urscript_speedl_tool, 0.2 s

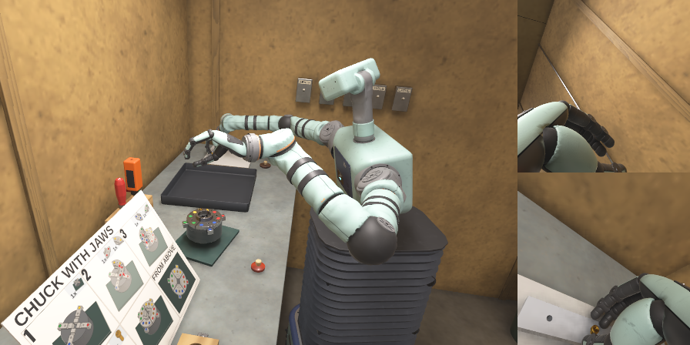R -204 648 1647, 0 100 0, -84 0 54, 16, tips 13 25 105, 20 54 105, 5 54 105. L -129 293 702, -80 58 -17, 52 81 28, 20, tips 13 -23 105, 17 -56 105, 3 -55 105. Base. Camera 678, 2 41 91, 100 -6 0

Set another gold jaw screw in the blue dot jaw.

speedl(in_tool([0.000, 0.000, 0.000, 0.00, 0.00, 0.00]), a=5) # right
rq_move(223) # right
set_thumb([0.000, 0.022, 0.000]) # right
set_index([0.000, -0.015, 0.000]) # right
set_middle([0.000, -0.021, 0.000]) # right
speedl(in_tool([0.000, 0.000, 0.000, 0.00, 0.00, 0.00]), a=5) # left
rq_move(192) # left
set_thumb([0.000, 0.000, 0.000]) # left
set_index([0.000, 0.000, 0.000]) # left
set_middle([0.000, 0.000, 0.000]) # left
set_base([0.000, 0.000, 0.00])
